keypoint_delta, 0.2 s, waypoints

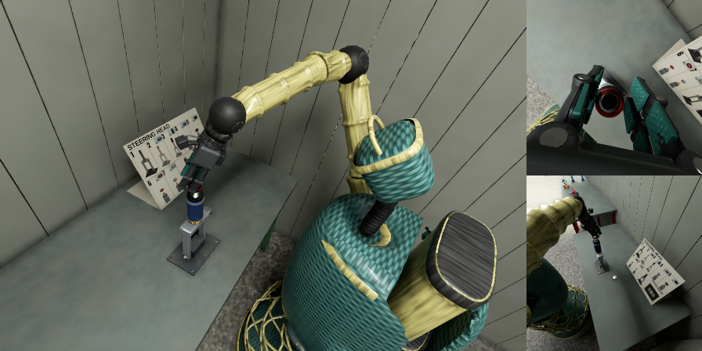R -116 516 531, -37 93 -4, -10 0 100, 39. Camera 887, 12 65 75, 98 -18 0

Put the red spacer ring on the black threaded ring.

R501509502496500538503500462
